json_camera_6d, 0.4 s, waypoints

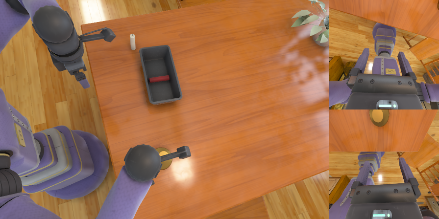R -57 151 527, -11 32 94, 42 87 -25, 68. L -224 -100 539, -11 32 94, 42 87 -25, 68. Camera 777, 11 -32 -94
{"right": {"position": [-0.057, 0.151, 0.527], "rotation": [0.903, -0.365, 0.228, 0.417, 0.875, -0.248], "gripper": 0.068}, "left": {"position": [-0.224, -0.100, 0.539], "rotation": [0.902, -0.367, 0.228, 0.418, 0.874, -0.247], "gripper": 0.068}}

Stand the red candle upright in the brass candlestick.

{"right": {"position": [-0.063, 0.166, 0.568], "rotation": [0.903, -0.366, 0.227, 0.417, 0.874, -0.249], "gripper": 0.068}, "left": {"position": [-0.229, -0.086, 0.580], "rotation": [0.902, -0.367, 0.227, 0.418, 0.874, -0.247], "gripper": 0.068}}
